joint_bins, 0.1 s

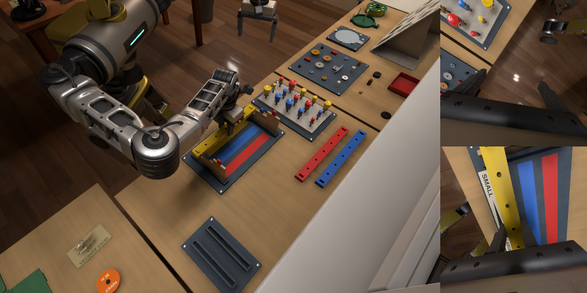R joints 88 23 -98 107 85 -81 21, 380 -33 862, 1 1 -100, 90 -44 0, 30. L joints 109 73 -99 114 99 -96 -51, 379 331 981, 0 0 -100, -100 3 0, 110. Torso joints 373. Base. Camera 543 -525 1527, -20 52 -83, 95 32 -2

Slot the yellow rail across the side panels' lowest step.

128 129 128 128 128 128 128 40 128 128 128 128 128 128 128 255 128 128 128 128
